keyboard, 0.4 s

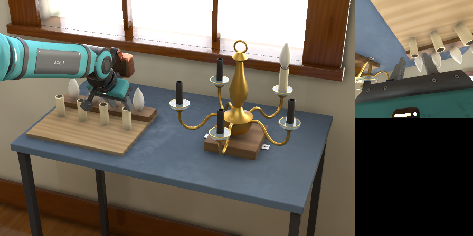R -173 804 1502, 24 83 51, -91 0 42, 45. Base. Camera 912, -1 49 87, 100 1 0

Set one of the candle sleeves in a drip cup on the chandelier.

> d8 f29 w18
